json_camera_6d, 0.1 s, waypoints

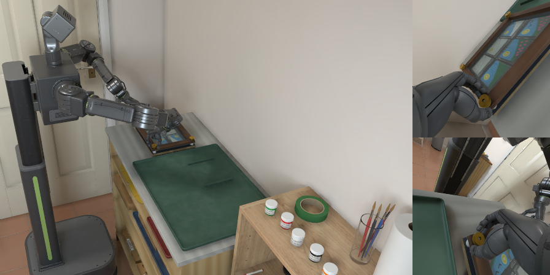R -253 38 2030, -5 85 52, -91 -26 33, 30, tips 13 18 104, 20 60 105, 5 61 105, -8 34 55, -18 33 49. L -387 -115 2265, -7 85 52, -96 8 -27, 30, tips 12 -18 104, 20 -60 105, 5 -61 105, -8 -34 55, -18 -33 50. Base. Camera 2000, 6 -85 -52
{"right": {"position": [-0.253, 0.038, 2.030], "rotation": [-0.419, 0.455, -0.786, -0.906, -0.262, 0.332], "gripper": 0.030, "thumb": [0.013, 0.018, 0.104], "index": [0.020, 0.060, 0.105], "middle": [0.005, 0.061, 0.105], "ring": [-0.008, 0.034, 0.055], "little": [-0.018, 0.033, 0.049]}, "left": {"position": [-0.387, -0.115, 2.265], "rotation": [0.273, 0.515, -0.812, -0.960, 0.084, -0.269], "gripper": 0.030, "thumb": [0.012, -0.018, 0.104], "index": [0.020, -0.060, 0.105], "middle": [0.005, -0.061, 0.105], "ring": [-0.008, -0.034, 0.055], "little": [-0.018, -0.033, 0.050]}, "base": [0.000, 0.000, 0.000]}

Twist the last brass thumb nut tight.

{"right": {"position": [-0.253, 0.038, 2.031], "rotation": [0.003, 0.523, -0.852, -0.998, -0.046, -0.032], "gripper": 0.030, "thumb": [0.013, 0.018, 0.104], "index": [0.020, 0.060, 0.105], "middle": [0.005, 0.061, 0.105], "ring": [-0.008, 0.034, 0.056], "little": [-0.018, 0.033, 0.050]}, "left": {"position": [-0.387, -0.115, 2.265], "rotation": [0.646, 0.428, -0.632, -0.761, 0.296, -0.578], "gripper": 0.029, "thumb": [0.011, -0.018, 0.104], "index": [0.020, -0.061, 0.105], "middle": [0.006, -0.061, 0.105], "ring": [-0.008, -0.034, 0.055], "little": [-0.018, -0.033, 0.049]}, "base": [0.000, 0.000, 0.000]}
